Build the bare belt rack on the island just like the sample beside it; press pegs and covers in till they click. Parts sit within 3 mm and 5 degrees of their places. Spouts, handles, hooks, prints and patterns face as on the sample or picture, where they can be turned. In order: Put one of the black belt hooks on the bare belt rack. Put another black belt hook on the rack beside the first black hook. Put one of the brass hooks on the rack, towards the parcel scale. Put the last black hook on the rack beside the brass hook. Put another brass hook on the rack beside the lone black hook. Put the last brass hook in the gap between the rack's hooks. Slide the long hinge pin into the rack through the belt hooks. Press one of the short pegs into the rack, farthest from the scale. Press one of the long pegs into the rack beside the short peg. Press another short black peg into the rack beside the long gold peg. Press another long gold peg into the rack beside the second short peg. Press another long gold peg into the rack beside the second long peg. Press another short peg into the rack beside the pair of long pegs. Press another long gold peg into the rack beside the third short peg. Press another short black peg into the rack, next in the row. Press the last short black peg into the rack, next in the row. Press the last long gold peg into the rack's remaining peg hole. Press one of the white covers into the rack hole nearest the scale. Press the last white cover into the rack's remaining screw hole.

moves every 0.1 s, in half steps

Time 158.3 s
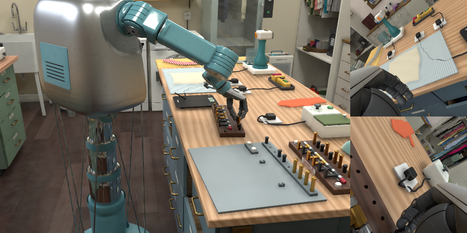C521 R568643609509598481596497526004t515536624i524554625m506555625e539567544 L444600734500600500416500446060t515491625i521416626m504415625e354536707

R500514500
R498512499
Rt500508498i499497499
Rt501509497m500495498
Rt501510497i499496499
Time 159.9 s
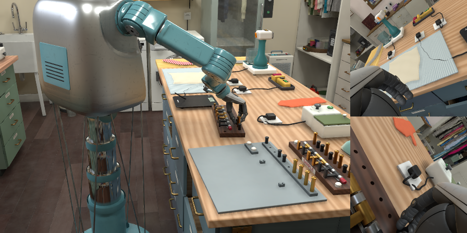C521 R568647609509598482596496526001t514537624i524552624m505554624e538570545 L444600734500600500416500446060t515491625i521416626m504415625e354536707

R501510496t502511496i499496499m500495498
R501498498t501504499i500499500m500498500
R501496498t500499500i500501500m500500499
R501496498t499499500m500501499
R501494498t499498500i500502500m500502500
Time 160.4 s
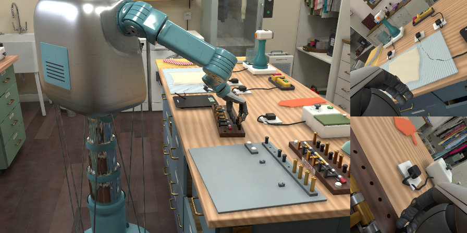C521 R568646609508598481596497526005t515535624i524554624m505556624e538569544 L444600734500600500416500446060t515491625i521416626m504415625e354536707

R501488498t499498500i500502500m500502500e506490502
R500476500t500495500i500506500m500506500
R502460497i500508500m500506500
R505442482t501496500i500509500
R511434461t501499501i499505501m501503501
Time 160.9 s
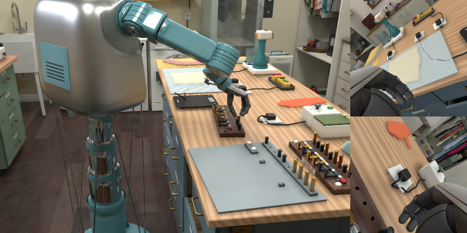C521 R569636606509598481596496526019t515529624i525564625m506563625e540564541 L444600735500600500416500446060t515491625i521416626m504415625e354536707

R517444438499502502500i499501501
R522458420499504502500
R526472408
R526482404500504500500
R528490402500504500500
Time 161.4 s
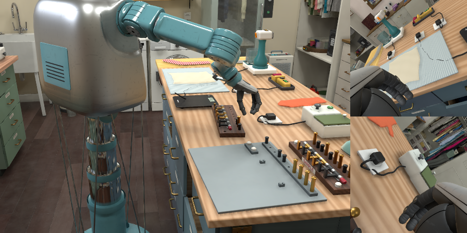C521 R575627583508598481597497523019t515530625i524564626m506564625e538550523 L444600734500600500416500446060t515491625i521416626m504415625e354536707

R529494400499504502500
R528498398499504502500
R529500396
R529500396500504500500
R528500398
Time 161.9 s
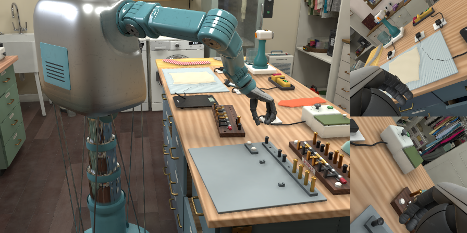C521 R583626556507598480598498520019t515530625i524564626m506564625e531536509 L444600734500600500416500446060t515491625i521416626m504415625e354536707

R528500398499504502500
R530500399499504502500
R530500399
R528500398500504500500e479480481
R528500398e483484486
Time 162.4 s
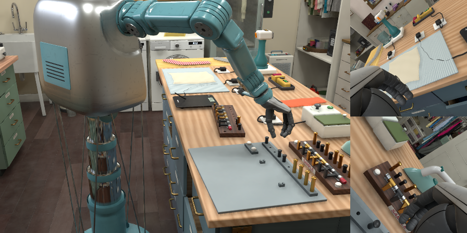C521 R591626528505598480599498517019t515530625i524564626m506564625e526526504 L444600735500600500416500446060t515491625i521416626m504415625e354536707

R530500399500504500500
R527502399499504502500
R529502400499504502500
R528504402500504500500
R526506404500504500500
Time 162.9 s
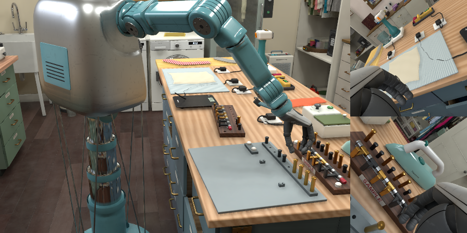C521 R598627501503598480599499514019t515530625i524564626m506564625e525526503 L444600734500600500416500446060t515491625i521416626m504415625e354536707

R527508406
R525512412499502502500
R519516435
R513518458500502500500
R509512480
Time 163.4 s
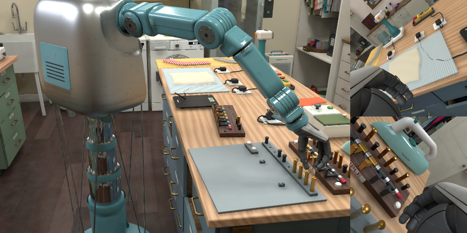C521 R603631483502598480599500512019t515530625i524564626m506564625e529534507 L444600734500600500416500446060t515491625i521416626m504415625e354536707

hold
hold
hold
hold
hold
R499500502
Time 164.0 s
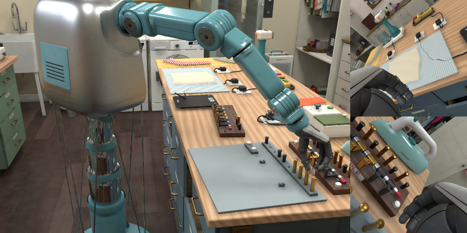C521 R603631483502598480599500512019t515530625i524564626m506564625e530535507 L444600734500600500416500446060t515491625i521416626m504415625e354536707

hold
hold
hold
R500518493
R501536488
R503546490
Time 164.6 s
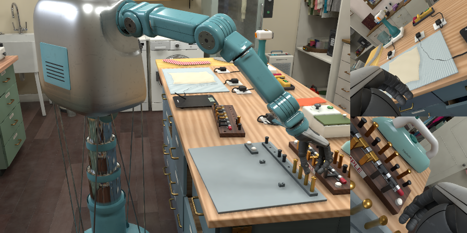C521 R603635482502598480599500512019t515530625i524564626m506564625e530539508 L444600734500600500416500446060t515491625i521416626m504415625e354536707

R503542490t500505500i500497500m500497500
R500528493t500507500i500495500m500495500
R500512497t500507500i500494500m500495500
Rt500507500i500494500m500495500
Rt500506500i500494500m500495500
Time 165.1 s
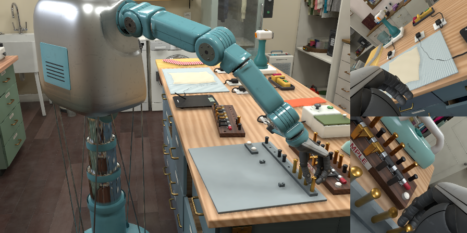C521 R603641481502598480599500512008t515536625i524559626m506559625e530547510 L444600734500600500416500446060t515491625i521416626m504415625e354536707

Rt500501499i500494499m500499499
Rt500507498i500498499m500498499
R500502500t501512496i499498498m500496498
hold
Ri499497499
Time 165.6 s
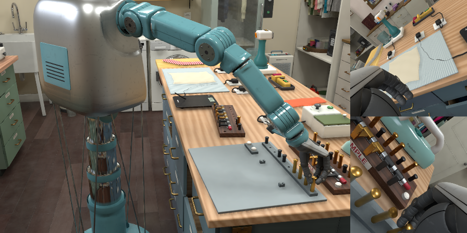C521 R603641481502598480599500512004t515539625i524557625m507558626e530547510 L444600734500600500416500446060t515491625i521416626m504415625e354536707

Rt501509497i499496499m499495498
hold
hold
R500496500t502510497i499495498
R500490500
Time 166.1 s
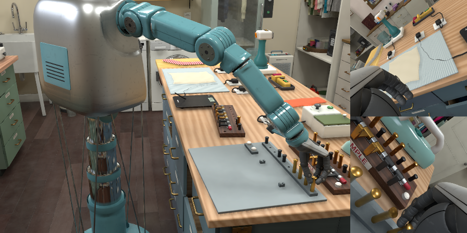C521 R603641481502598480599500512003t515539625i524557625m506558626e530547510 L444600734500600500416500446060t515491625i521416626m504415625e354536707

R498484499
R498478499t501510497
R499468502t501509497i499496499
R500454503
R496440517
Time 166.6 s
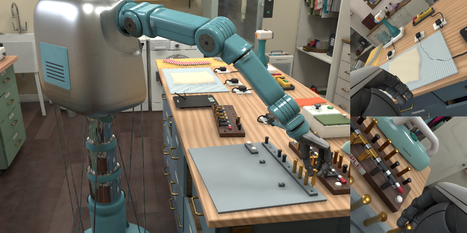C521 R603634481502598479599500512003t515539625i524557626m506558626e530539508 L444600734500600500416500446060t515491625i521416626m504415625e354536707

R490432535
R483442562500498500500
R477462584500496500500t501510497i499495498m500494497
R472478598t501511496i499494498
R472488602500496500500t501512496m500493497
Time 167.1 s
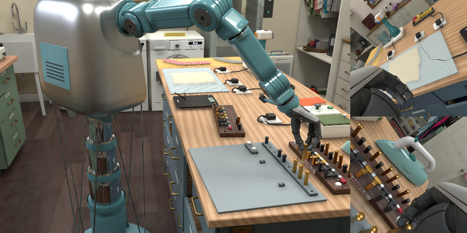C521 R599621498503598479599500513003t515539625i524556625m506558625e525520505 L444600735500600500416500446060t515491625i521416626m504415625e354536707

R472496605
R472500605501496498500
R471502607
R471502607502496501500
R472502605502496501500
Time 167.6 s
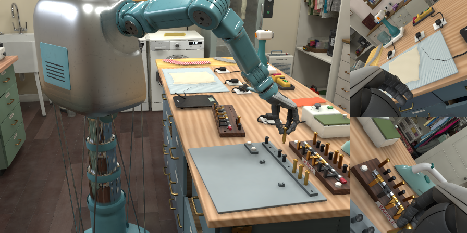C521 R591620527505598479599499517003t515539625i524556625m506558625e525520504 L444600734500600500416500446060t515491625i521416626m504415625e354536707

R472500605
R472500605501496498500
R472502605
R472502605500496500500
R472500605500496500500
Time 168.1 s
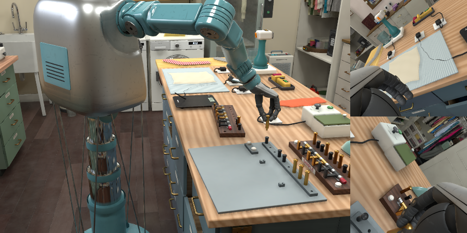C521 R584620555506598480598498520003t515539625i524556625m506558625e530530507 L444600734500600500416500446060t515491625i521416626m504415625e354536707

R472500605
R472502605500496500500
R472504605
R473506604501496498500
R473508604
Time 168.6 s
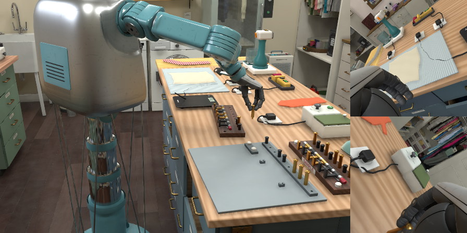C521 R577621581507598480597498522003t515539625i524556625m506558625e536549519 L444600734500600500416500446060t515491625i521416626m504415625e354536707

R474510602501496498500
R474516599e514562581
R476522593500496500500
R478534587
R479546575501498498500
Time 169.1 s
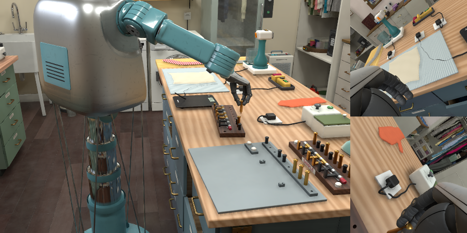C521 R570626609508598481597497526003t515539625i524556625m506558625e539566540 L444600735500600500416500446060t515491625i521416626m504415625e354536707

R487548550
R494544523
R498526506500498500500
R499510502
R500500500
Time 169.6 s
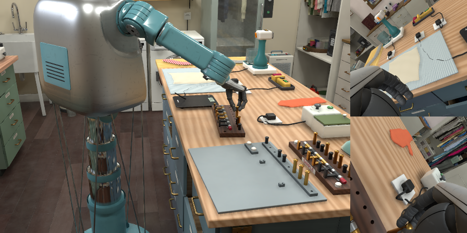C521 R568635616509598481596496526003t515539625i524556625m506558625e537572547 L444600734500600500416500446060t515491625i521416626m504415625e354536707

Rt502512496i498494498
R500500500
R500508500
R497516500
R497518500
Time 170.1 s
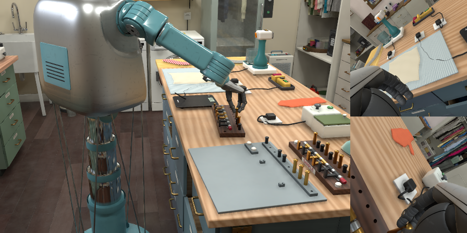C521 R568637616509598481596496527003t515539625i524556625m506558625e537573547 L444600734500600500416500446060t515491625i521416626m504415625e354536707

R499514502
R500512500
R498512499
hold
hold
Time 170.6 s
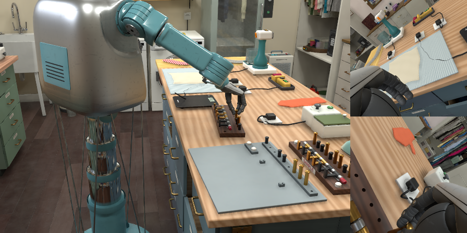C521 R567639617509598481596496527003t515539625i524556625m506558625e536574548 L444600734500600500416500446060t515491625i521416626m504415625e354536707

hold
R501510496t502516494i498492497m499492496
R500514493t502517494m499491496
R500520493
R500524493
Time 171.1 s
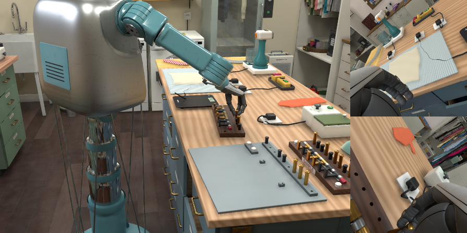C521 R568640616510598482596495526002t515540624i523556625m506557625e536574547 L444600734500600500416500446060t515491625i521416626m504415625e354536707

R499530494
R499530494
Rm500493497
hold
hold
R501510496t501509497i499497499m500496499
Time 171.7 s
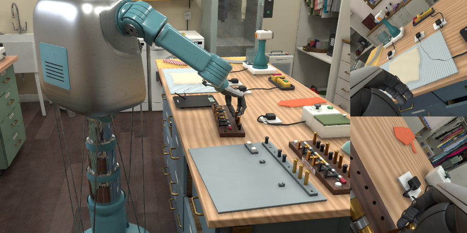C521 R567642616510598482596495527001t515540624i523555625m506557625e535575548 L444600734500600500416500446060t515491625i521416626m504415625e354536707

R501500498t500501500i500501500m500499500e505494506
R502498501t500499500m500501500
R500496500t500499500i500501500m500501500
R500494500t500499500i500502500m500502500
R501490498t500498500i500503500m500502500
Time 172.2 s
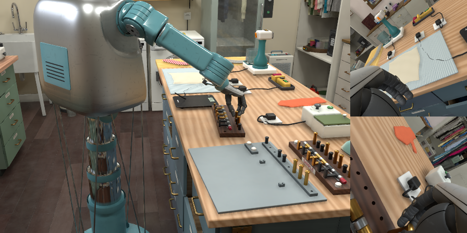C521 R567641616509598481596496527007t515537625i524558625m506560625e536574548 L444600734500600500416500446060t515491625i521416626m504415625e354536707

R501476498t500490499i500508500m500508499
R503460492t500492499
R508450471i500504500m501504500
R516448446m501499501
R523458423499498502500t501500500
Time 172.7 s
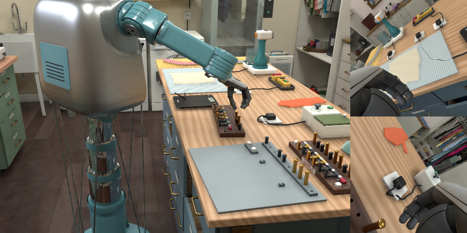C521 R570629608509598481596496527021t514529624i524565625m506566625e538568541 L444600735500600500416500446060t515491625i521416626m504415625e354536707

R525474410499496502500m500498500
R526486404
R529494400499498502500
R530496399499496502500
R528498398
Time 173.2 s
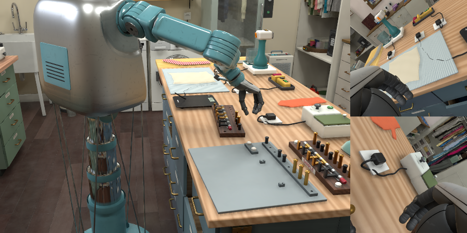C521 R577626582509598481595497530020t515529624i524565625m506564625e536551520 L444600734500600500416500446060t515491625i521416626m504415625e354536707

R528500398500498500500
R527500399500498500500
R530500399499496502500
R530500399
R530500399499498502500
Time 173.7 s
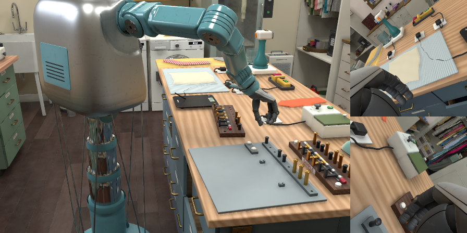C521 R585626554508598480595498532020t515529624i524565625m506564625e531533509 L444600734500600500416500446060t515491625i521416626m504415625e354536707

R527502399500498500500
R527502399502496501500
R529502400
R529504403499498502500
R527506406499498502500
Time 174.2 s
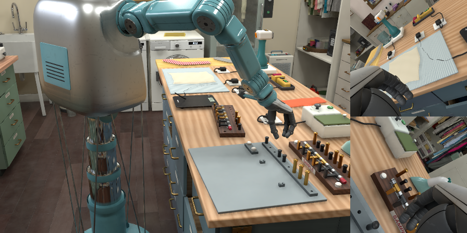C521 R593627528508598481594499535020t515529624i524565625m506564625e527524506 L444600734500600500416500446060t515491625i521416626m504415625e354536707

R526508408500496500500
R525512412
R517518434499498502500
R512520459
R505512482
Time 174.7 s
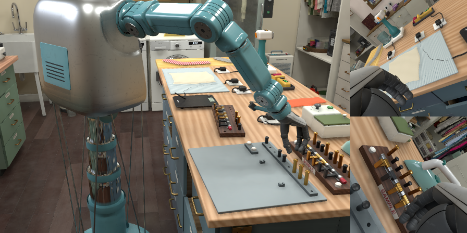C521 R598631510507598481593500537020t515529624i524565625m506564625e526528504 L444600734500600500416500446060t515491625i521416626m504415625e354536707

hold
hold
R500500500
R501504498
R502520494
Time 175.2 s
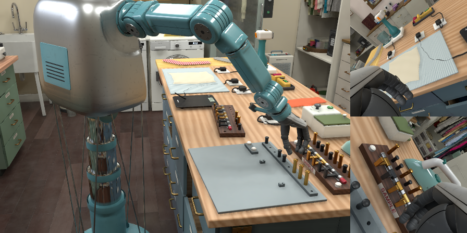C521 R598632510507598481593500537020t515529624i524565625m506564625e526529504 L444600735500600500416500446060t515491625i521416626m504415625e354536707

R503534492
R505536493
R503528495
R501524496
R501520496t500503500i500496500m500496500
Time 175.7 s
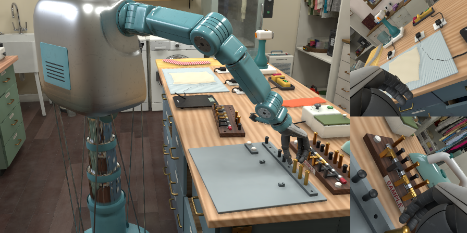C521 R598639508507598481593500537020t515529624i524565625m506564625e526538504 L444600734500600500416500446060t515491625i521416626m504415625e354536707

R501514498t500504500m500495500
Ri500496500m500495500
Rt500504500i500495500m500495500
Rm500495500
Rt500503500i500495500m500495500
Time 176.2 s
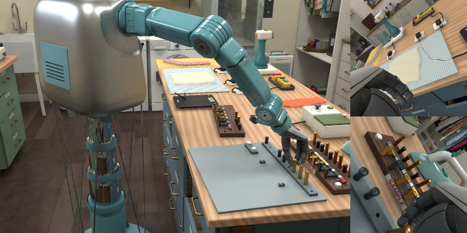C521 R598641508507598481593500537007t515535624i524558625m506556625e526539504 L444600734500600500416500446060t515491625i521416626m504415625e354536707

Rt500504500i500495500m500495500
Rt500499500i500495500m500500499
Rt500503499i500499499m500498499
Rt501508497i499498498m500497498
Rt501509497
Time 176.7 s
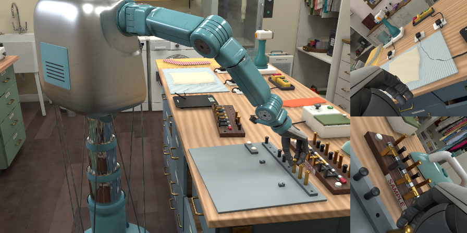C521 R598641508507598481593500537005t516536624i524556625m507554625e526539504 L444600734500600500416500446060t515491625i521416626m504415625e354536707

hold
Rt500507498i499496499m499496498
hold
R500496500
R501490498
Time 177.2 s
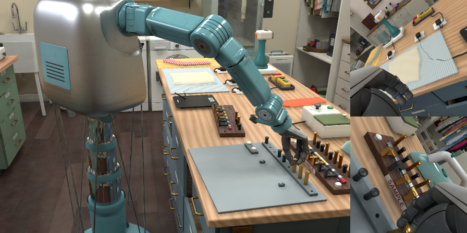C521 R598641508507598481593500537004t515536624i524556625m506554625e526539504 L444600734500600500416500446060t515491625i521416626m504415625e354536707

R501484498
R500478500
R498472503
R498468506
R498464513t501508498i499495498m500497499
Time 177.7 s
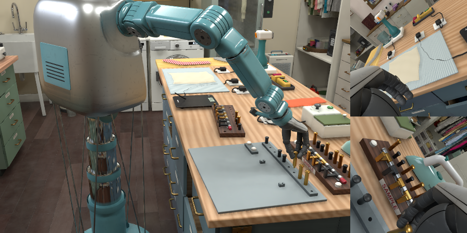C521 R598634509507598481593500537003t515536624i524556625m506554625e526533504 L444600734500600500416500446060t515491625i521416626m504415625e354536707

R494460530501502498500t501509498
R490458542t501510497i499494498m500496498
R487458557
R480464577500502500500m500495498
R476472593i498494498
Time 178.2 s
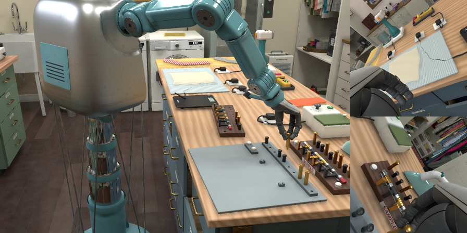C521 R594624524508598481594500535002t516537624i524555625m506554625e527520506 L444600734500600500416500446060t515491625i521416626m504415625e354536707

R474478599500502500500
R473484604501502498500
R472490605501502498500
R471494607501502498500
R473498608500504500500
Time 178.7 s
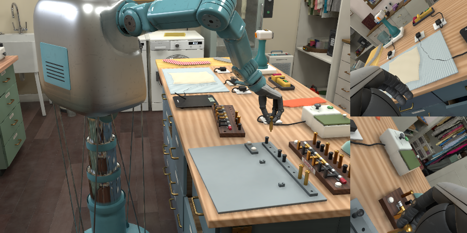C521 R587620552509598480594498533003t516537624i524555625m506554625e530521509 L444600734500600500416500446060t515491625i521416626m504415625e354536707

R473500608
R471500607501502498500
R473500608501502498500
R473500608501502498500
R473500608501504498500e513608551
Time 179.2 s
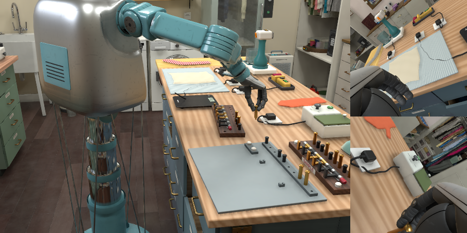C521 R579620581508598481595498530003t516537624i524555625m506554625e534546514 L444600734500600500416500446060t515491625i521416626m504415625e354536707

R473500608
R473498608501502498500
R471500607501502498500
R471504607501504498500
R472512605
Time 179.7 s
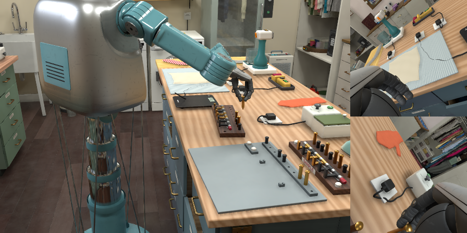C521 R572621610509598481596497527003t516537624i524555625m506554625e536570536 L444600734500600500416500446060t515491625i521416626m504415625e354536707

R476526593498502499500
R481548572
R487560547501502498500
R493558520
R498544503
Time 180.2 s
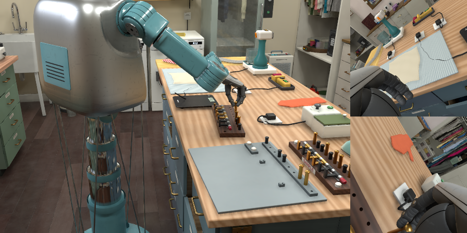C521 R568634624509598480597496526003t516537624i524555625m506554625e532581553 L444600734500600500416500446060t515491625i521416626m504415625e354536707

R501520498
R500506500
R500500500
hold
R500502500
R498512503
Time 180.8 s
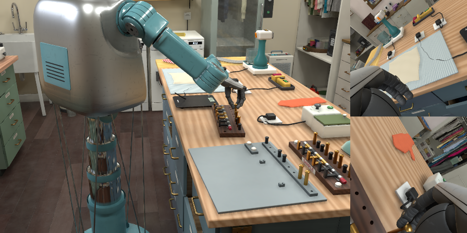C521 R568635624509598481596496526003t516537624i524555625m506554625e531582554 L444600734500600500416500446060t515491625i521416626m504415625e354536707

R495518504e498500506
R496516502
R500514500
R501514498
R500510497
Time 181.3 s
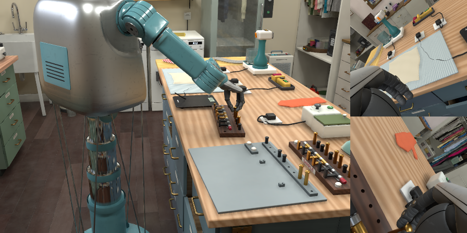C521 R568639624509598481596496526002t516537624i524555625m506554625e530583554 L444600734500600500416500446060t515491625i521416626m504415625e354536707

hold
Rt500509497m500496498
hold
hold
R501510496t500511496i498493497
R501514491t500514495i498491496m500494497
